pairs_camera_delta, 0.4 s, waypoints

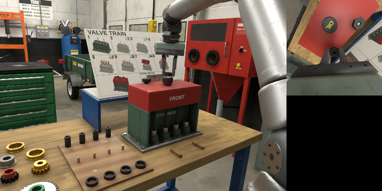R 103 -91 865, -4 97 25, -98 -9 18, 29. Base. Camera 366, 4 -97 -26

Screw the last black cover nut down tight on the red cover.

position x=+0 y=+10 z=+3 rotation rx=+0.4 ry=+0.7 rz=-0.2 grip=-29 | base forward=+0 left=+0 turn_left=+0.0
